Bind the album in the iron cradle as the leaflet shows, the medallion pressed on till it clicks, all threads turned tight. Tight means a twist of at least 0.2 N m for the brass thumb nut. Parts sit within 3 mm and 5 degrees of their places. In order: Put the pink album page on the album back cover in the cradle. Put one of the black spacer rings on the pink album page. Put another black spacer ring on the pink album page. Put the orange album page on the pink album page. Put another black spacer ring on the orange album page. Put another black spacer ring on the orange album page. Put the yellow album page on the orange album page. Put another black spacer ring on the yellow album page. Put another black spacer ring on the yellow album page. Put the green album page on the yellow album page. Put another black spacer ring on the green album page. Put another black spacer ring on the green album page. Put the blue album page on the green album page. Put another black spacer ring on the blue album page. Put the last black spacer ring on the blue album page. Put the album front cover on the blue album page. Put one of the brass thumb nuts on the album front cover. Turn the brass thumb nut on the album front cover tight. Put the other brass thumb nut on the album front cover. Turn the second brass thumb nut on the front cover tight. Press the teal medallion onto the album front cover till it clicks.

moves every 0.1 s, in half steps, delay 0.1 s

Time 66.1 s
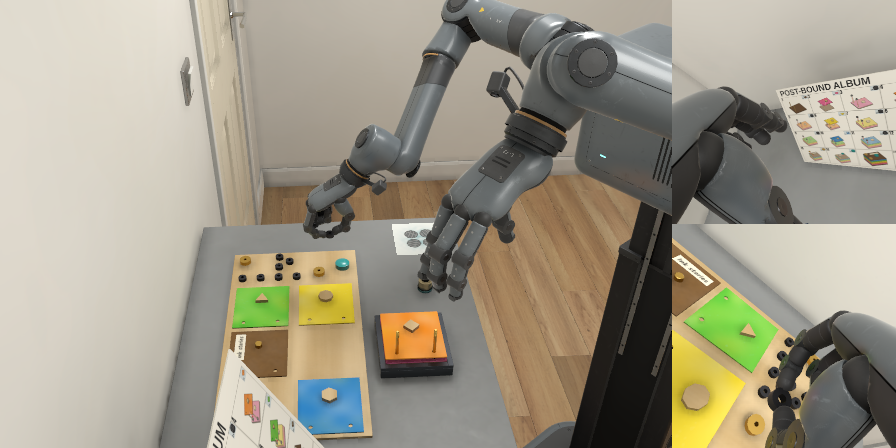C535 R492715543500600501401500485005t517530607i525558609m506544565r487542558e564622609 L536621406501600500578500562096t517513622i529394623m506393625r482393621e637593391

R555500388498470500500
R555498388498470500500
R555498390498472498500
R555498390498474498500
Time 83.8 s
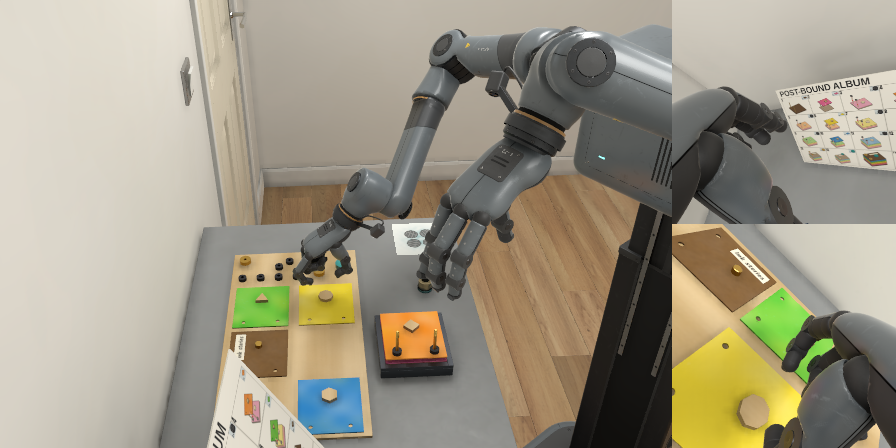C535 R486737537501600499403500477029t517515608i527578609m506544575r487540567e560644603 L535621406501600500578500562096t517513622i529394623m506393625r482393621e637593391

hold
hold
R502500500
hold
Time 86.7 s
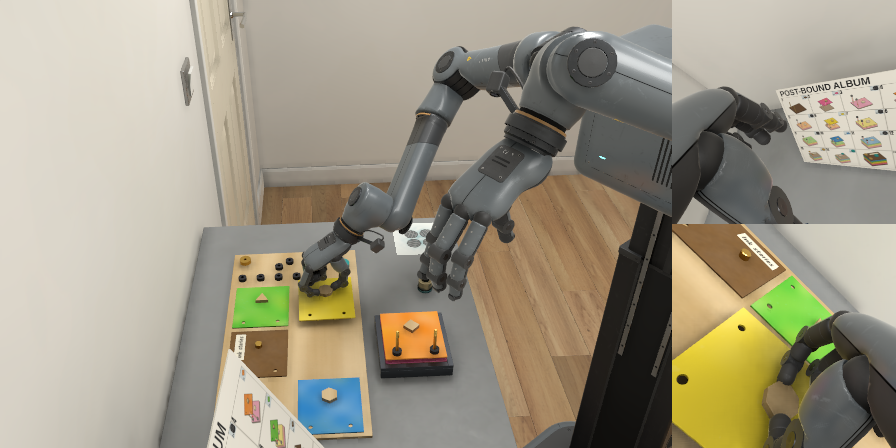C535 R486743536500600500402500478013t517524609i525564610m506544566r487541559e561650601 L536621406501600500578500562096t517513622i529394623m506393625r482393621e637593391

R500474498m500501498r500501498e490472506
R504444496
R518416489
R535402477
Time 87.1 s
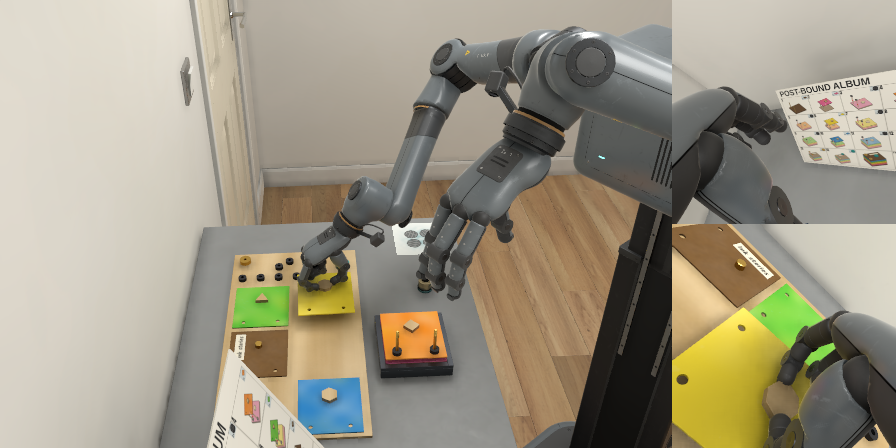C535 R486735536500600500402500478014t517524609i525564610m506545564r487542556e560641604 L535621406501600500578499562096t517513622i529394623m506393625r482393621e637593391

R557410458500502498500
R574430444e496458506
R586456433e496494498
R594478427e500534494
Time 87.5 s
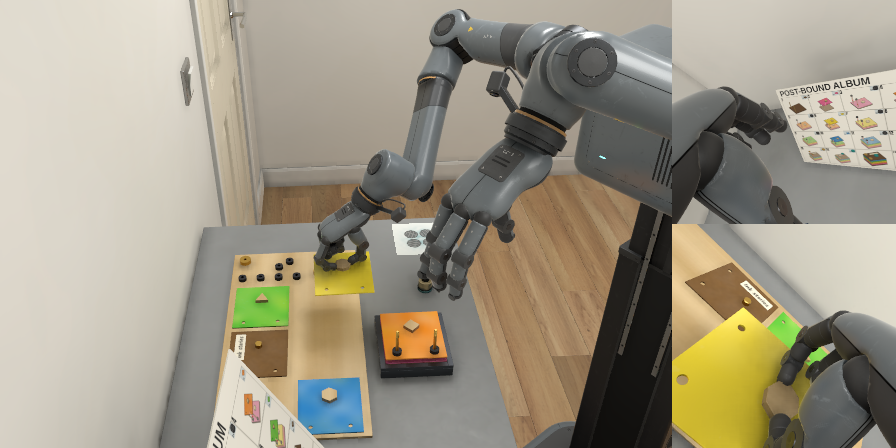C535 R500717526500600500402500479014t517524609i525564610m506545564r486542556e559632606 L536621406501600500578499562096t517513622i529394623m506393625r482393621e637593391

R596490425498502498500e504564488
R596498425e505582480
R588510431e507588470
R576522440e509586466
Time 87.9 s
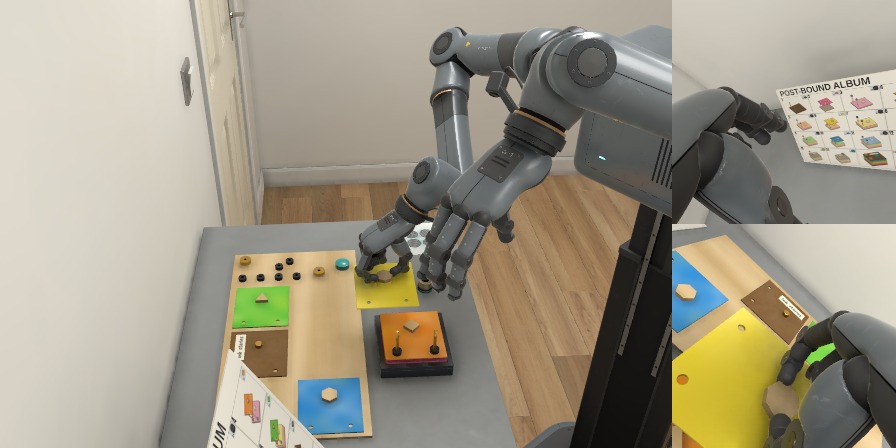C535 R521716509500600499402500480014t517524609i525564610m506545564r486542556e560648601 L536621406501600500578499562096t517513622i529394623m506393625r482393621e637593391

R549530463e507558474
R520532485
R504522498
hold
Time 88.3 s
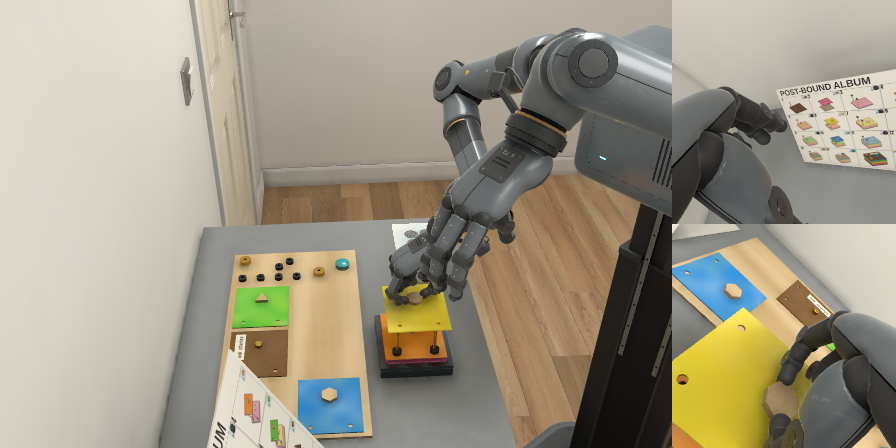C535 R529723503500600499402500480014t517524609i525564610m506545564r486542556e562657597 L536621406501600500578499562096t517513622i529394623m506393625r482393621e637593391

Rt502503497r500501500
hold
hold
R496500500498500500500
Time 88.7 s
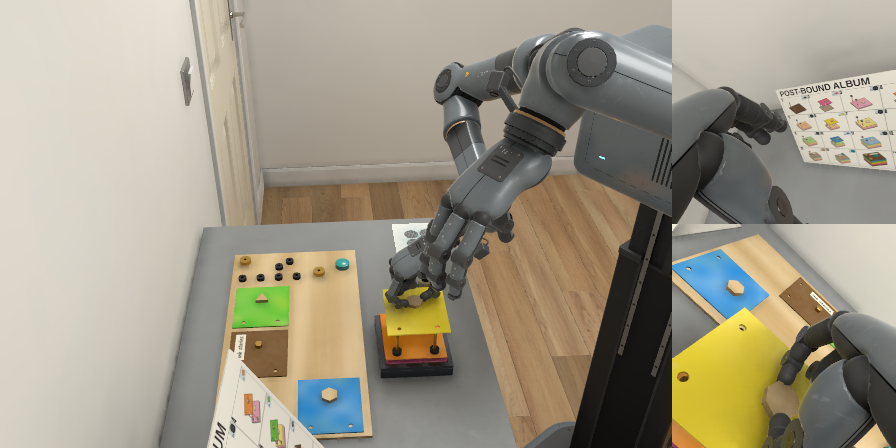C535 R529723503501600499402500480014t518524608i525564610m506545564r486543556e562657597 L536621406501600500578500562096t517513622i529394623m506393625r482393621e637593391

R492500502
R494502502
hold
R502504500
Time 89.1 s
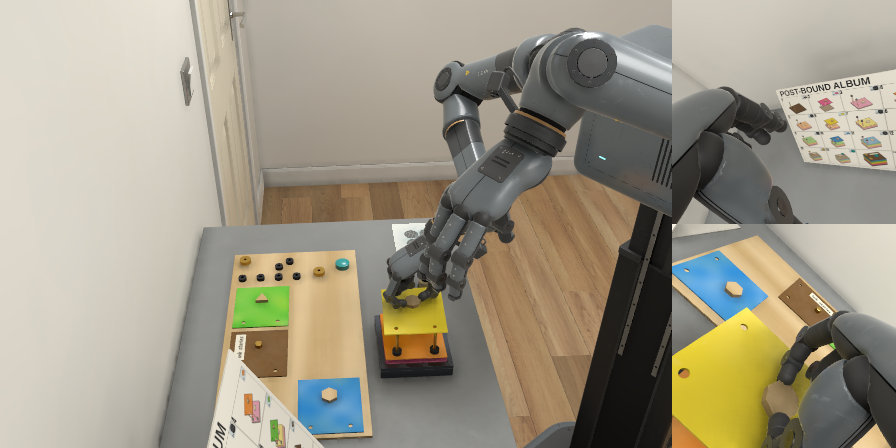C535 R528723503501600498402500480014t518524608i525564610m506545564r486543556e562657598 L536621406501600500578499562096t517513622i529394623m506393625r482393621e637593391

R502506500
R500508500
R500508500
R500508500
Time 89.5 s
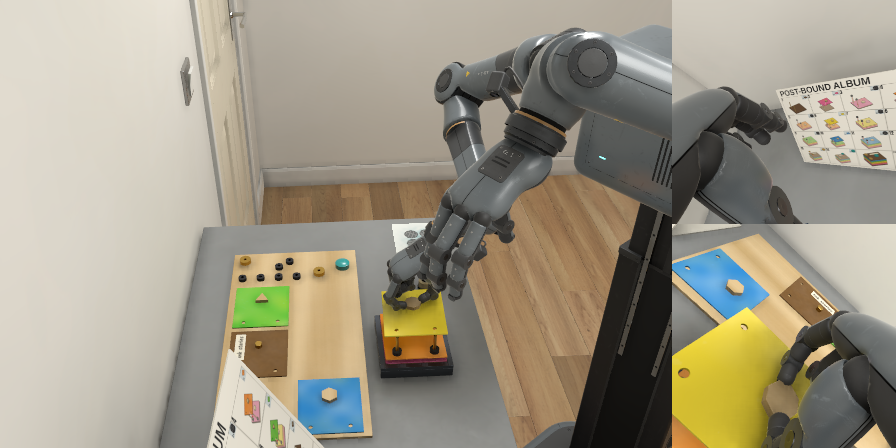C535 R528725503501600498402500480014t518524608i525564610m506545564r486543556e562657597 L536621406501600500578499562096t517513622i529394623m506393625r482393621e637593391

R500508500
hold
hold
hold
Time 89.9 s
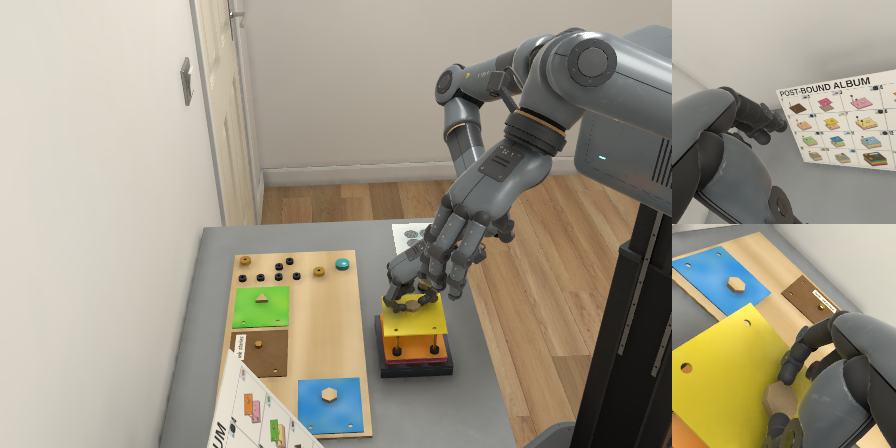C535 R528726503501600498402500480014t518524608i525564610m506545564r486543556e562658597 L536621406501600500578500562096t517513622i529394623m506393625r482393621e637593391

R500496500
R500492500
R500488500
R500488500
